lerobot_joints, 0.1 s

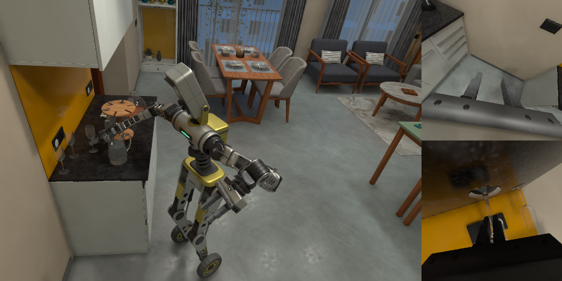R joints -23 68 0 69 21 14 60, 437 -644 85, 92 -16 -36, 22 97 13, 7. L joints 34 98 8 78 -70 87 -21, 396 551 527, 74 -20 -64, -25 -97 0, 42. Torso joints 465. Base. Camera 794 985 1211, -54 -62 -57, -79 61 9
{"right_j1.pos": -23.1, "right_j2.pos": 67.8, "right_j3.pos": -0.4, "right_j4.pos": 68.7, "right_j5.pos": 20.6, "right_j6.pos": 14.3, "right_j7.pos": 60.1, "right_grip.pos": 6, "left_j1.pos": 34.1, "left_j2.pos": 97.6, "left_j3.pos": 8.4, "left_j4.pos": 77.6, "left_j5.pos": -70.2, "left_j6.pos": 87.2, "left_j7.pos": -21.5, "left_grip.pos": 39, "t1.pos": 465.4, "forward.pos": 0.0, "left.pos": 0.0, "turn_left.pos": 0.0}

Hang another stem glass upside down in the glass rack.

{"right_j1.pos": -28.4, "right_j2.pos": 66.2, "right_j3.pos": 5.1, "right_j4.pos": 70.1, "right_j5.pos": 24.8, "right_j6.pos": 17.5, "right_j7.pos": 63.5, "right_grip.pos": 0, "left_j1.pos": 34.1, "left_j2.pos": 97.5, "left_j3.pos": 8.4, "left_j4.pos": 77.6, "left_j5.pos": -70.2, "left_j6.pos": 87.3, "left_j7.pos": -21.5, "left_grip.pos": 39, "t1.pos": 465.4, "forward.pos": 0.0, "left.pos": 0.0, "turn_left.pos": 0.0}
